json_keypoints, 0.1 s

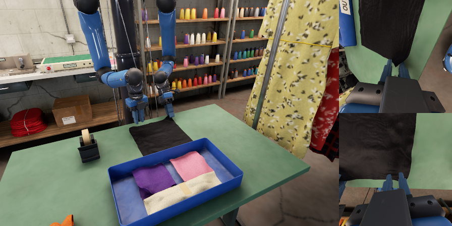R 441 -103 66, 0 0 -100, 23 -97 0, 20. L 409 87 28, 59 0 -81, -81 0 -59, 22. Base. Camera 1226 -292 548, -79 36 -49, 42 91 -1
{"right": {"points": [440.8, -102.9, 185.7, 436.1, -83.4, 65.7, 445.3, -122.2, 65.7]}, "left": {"points": [337.7, 86.6, 124.5, 392.1, 87.0, 15.6, 425.6, 86.9, 40.3]}, "base": [0.0, 0.0, 0.000]}

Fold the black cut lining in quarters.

{"right": {"points": [447.7, -103.2, 185.9, 440.6, -84.5, 65.9, 454.4, -121.8, 65.8]}, "left": {"points": [338.6, 87.6, 130.3, 388.6, 87.5, 19.3, 423.1, 87.5, 42.6]}, "base": [-0.1, 0.1, 0.000]}
